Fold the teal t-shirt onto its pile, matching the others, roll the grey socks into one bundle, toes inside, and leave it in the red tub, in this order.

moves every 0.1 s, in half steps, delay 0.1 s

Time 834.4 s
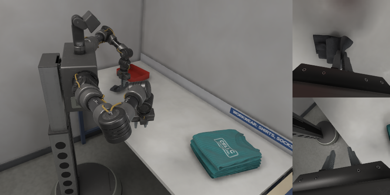C532 R505695491493594534598500519039e482631412 L465748687497600503580505440007e428647714

L478492511481490475500
L478496511481490475500
L476498510482490473500
L473498510482490470500
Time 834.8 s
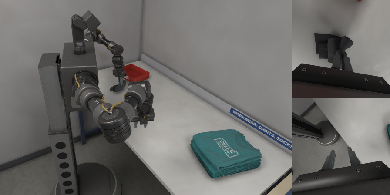C532 R505695491493594534598500519039e482631412 L460747689515598490583482447007e402649716

L472498512483488471500
L472498512483488471500
L474500513485488472500
L474502513485488472500
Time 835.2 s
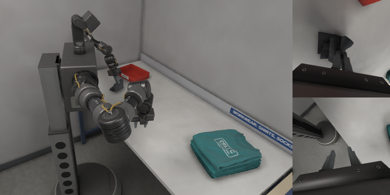C532 R505695491493594534598500519039e482631412 L455746692536592481581460457007e379651711

L472506515486486471500
L471508514488486472500e428512464
L471512514488486472500e435516464
L472516512490486473500e445520467
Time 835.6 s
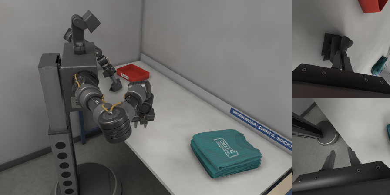C532 R505695491493594534598500519039e482631412 L449747695554581477575441469007e363652705

L475520512491486474500e454530468
L478520511492486477500e450544460
L480520511494488481500e441576442
L485522507496492485500e445592432
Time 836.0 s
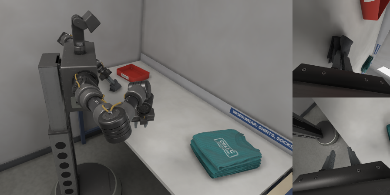C532 R505695491493594534598500519039e482631412 L444751697570569479566427480007e353659698

L492518501498494489500e465576446
L496512499497496493500e483544469
Le493520485
L499502502
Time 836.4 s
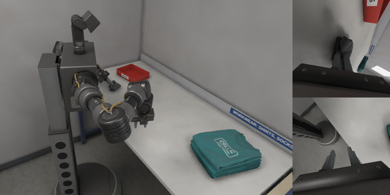C532 R505695491493594534598500519039e482631412 L442755698575563480561422484007e344673687

L499502502
hold
hold
hold
hold
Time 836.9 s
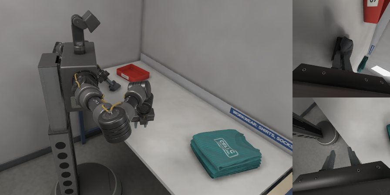C532 R505695491493594534598500519039e482631412 L442755698575563480561422484007e344674686

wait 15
L500500500500500500505
hold
L499498502500500500506
hold
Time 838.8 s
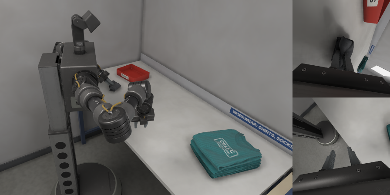C532 R505695491493594534598500519039e482631412 L442755698575563480561422484017e344674686

L496496502500500500506
L489496505
L477494508500502503504
L466490513501504508500
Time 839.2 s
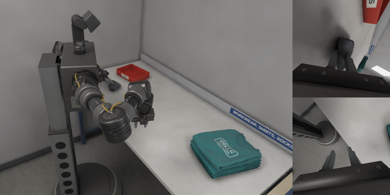C532 R505695491493594533598500519039e482631412 L440754699575563480561422484027e344673686

L460486516502504514504
L462480515507506522500
L469474513510506531504
L483470507512506535500
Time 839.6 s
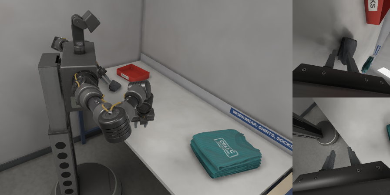C532 R505695491493594533598500519039e482631412 L432750702566573480569431479035e342665688

L496472502510506534503
L504472498511506532500e533464533
L507472497511506532503
L510474497511506532500
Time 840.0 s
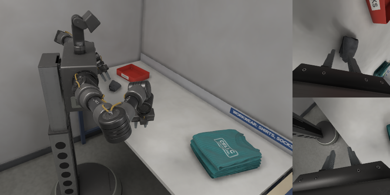C532 R505695491493594533598500519039e482631412 L431744702546588484583452471041e347653694

L512476496510504531504
L513480495511504532500
L513484495513504531503
L515490493513504531500
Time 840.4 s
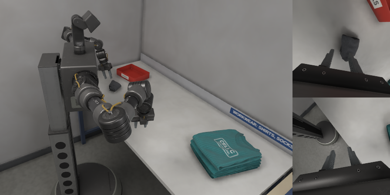C532 R505695491493594533598500519039e482631412 L434740701524597491590474465048e359648703

L516496494513504531500
L520498492511504532500
L523498492513504531505
L524500490510504527500
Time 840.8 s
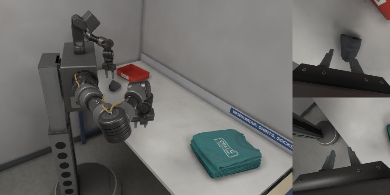C532 R505695491493594533598500519039e482631412 L437739700502600499592497462053e378648711

L524502487508504523500
Re498500499 L521500488510504521500e598496513
L520498492510506521500e604484509
Re498496499 L525494496511506522503e614470501
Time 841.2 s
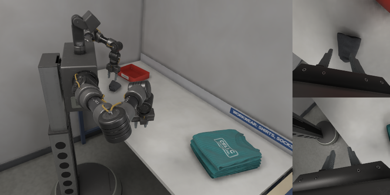C532 R505695491493594533598500519039e482631412 L442739698486599506590515459053e398649715

L519500494509504519500e592478498
L515498496506502512500e558488497
Le531492495
hold
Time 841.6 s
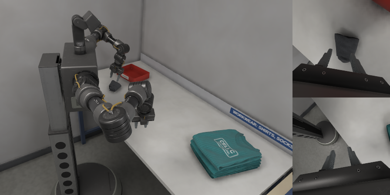C532 R505696491493594534598500519039e482630412 L446738697475596512586528458056e417644715

hold
L500502500500500500500
hold
L504500498
